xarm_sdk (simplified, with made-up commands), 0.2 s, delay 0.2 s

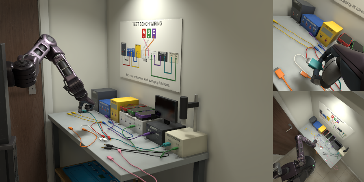R 324 -428 100, 22 15 -96, 56 -83 0, 8, tips 15 24 91, 15 52 92, 5 38 52, -9 35 47, -18 35 43. Base. Camera -1281 -289 523, 95 -25 -19, -25 -97 0
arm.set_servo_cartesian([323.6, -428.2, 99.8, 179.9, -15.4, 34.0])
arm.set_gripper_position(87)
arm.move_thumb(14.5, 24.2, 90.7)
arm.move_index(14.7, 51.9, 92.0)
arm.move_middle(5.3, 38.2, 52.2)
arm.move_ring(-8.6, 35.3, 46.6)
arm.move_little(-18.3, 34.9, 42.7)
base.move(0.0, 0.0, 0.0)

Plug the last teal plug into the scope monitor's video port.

arm.set_servo_cartesian([271.6, -464.4, 103.0, 179.9, -15.7, 16.0])
arm.set_gripper_position(0)
arm.move_thumb(15.5, 34.2, 85.7)
arm.move_index(16.8, 40.9, 86.0)
arm.move_middle(5.3, 37.9, 52.4)
arm.move_ring(-8.7, 35.4, 46.3)
arm.move_little(-17.7, 34.1, 43.2)
base.move(0.0, 0.1, 0.0)
